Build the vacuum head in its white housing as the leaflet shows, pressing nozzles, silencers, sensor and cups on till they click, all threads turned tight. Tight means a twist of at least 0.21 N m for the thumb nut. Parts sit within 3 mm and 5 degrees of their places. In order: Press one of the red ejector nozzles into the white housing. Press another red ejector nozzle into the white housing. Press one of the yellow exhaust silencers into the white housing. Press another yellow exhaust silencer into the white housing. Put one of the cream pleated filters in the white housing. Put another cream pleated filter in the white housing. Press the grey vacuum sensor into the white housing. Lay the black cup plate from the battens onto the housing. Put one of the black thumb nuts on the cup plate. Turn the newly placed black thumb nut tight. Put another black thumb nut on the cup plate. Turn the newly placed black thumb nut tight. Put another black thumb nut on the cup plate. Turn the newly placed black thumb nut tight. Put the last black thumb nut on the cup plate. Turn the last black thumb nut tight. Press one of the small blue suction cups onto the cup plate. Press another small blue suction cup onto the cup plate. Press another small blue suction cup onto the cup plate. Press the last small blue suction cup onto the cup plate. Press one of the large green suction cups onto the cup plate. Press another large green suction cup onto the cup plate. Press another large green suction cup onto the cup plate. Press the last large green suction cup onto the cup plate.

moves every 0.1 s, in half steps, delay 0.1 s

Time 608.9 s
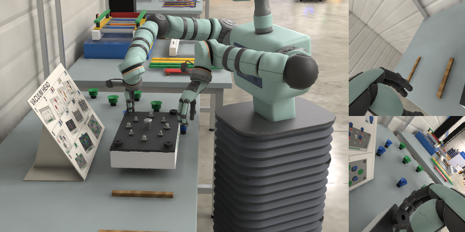C521 R459656664500600500503500600023t512521604i520557605m505557605e483590706 L509633580500600500547500588038t513486605i520435606m505435605e582589558

Rt500498500i500502500m500502500
Rt500498500i500503500m500503500
Rt500498500i500503500m500503500
Rt500493500i500508500m500507500
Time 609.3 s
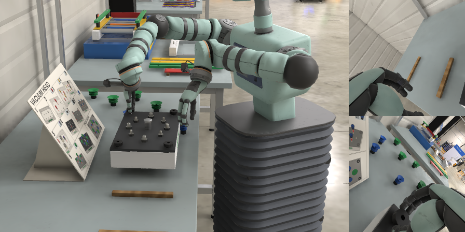C521 R459656664500600500504500600028t512518604i520559605m506560605e483590706 L509632580500600500547500588038t513486605i520435606m505435605e582589558

Rt501494500
hold
hold
hold
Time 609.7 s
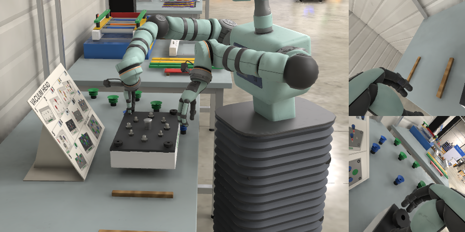C521 R459656664500600500503500600041t513512604i520566605m506566605e483590706 L509632580500600500547500588038t513486605i520435606m505435605e582589558

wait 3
R502494491
R505492481
R518494483
R530498490
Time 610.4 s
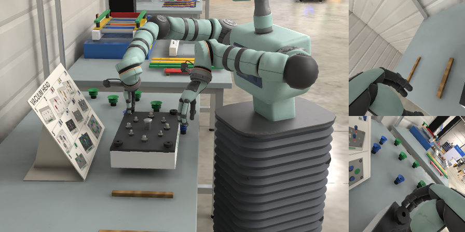C521 R459655662500600500503500600043t513512604i521568605m506568605e484590703 L509632580500600500547500588038t513486605i520435606m505435605e582589558

R529498489m500499500
R521498483i498494500
R512498481i498493499
R504498478i499491499
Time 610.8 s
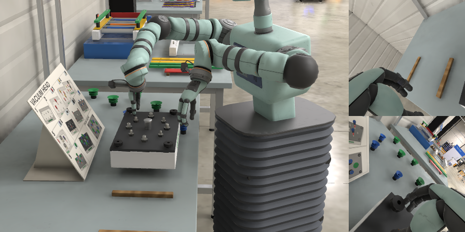C521 R464655659499600500503500600044t513512604i520572605m506567605e486590701 L509632580500600500547500588038t513486605i520435606m505435605e582589558

R495498481i500491499
R485498483i501492500
R475498490i501494500
R464498498
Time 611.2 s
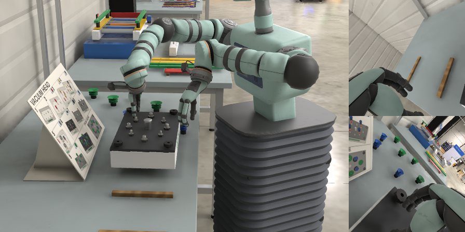C521 R463655654500600500504500600039t513512604i519562604m506567605e489592695 L509632580500600500547500588038t513486605i520435606m505435605e582589558

R462498506i501502501
R466498512i501505501
R473500519m501505501
R482502524i500503500m501507502
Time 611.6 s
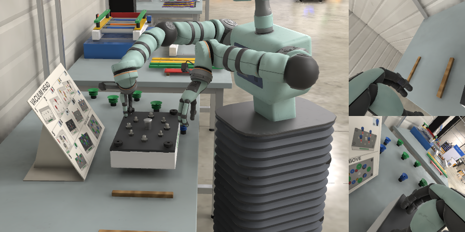C521 R455655654500600500504500600038t513512604i520564606m505561604e490594693 L509632580500600500547500588038t513486605i520435606m505435605e581589558

R492502527m501509503
R501502528m501510503
R509502527m500512503
R520500523m499512502
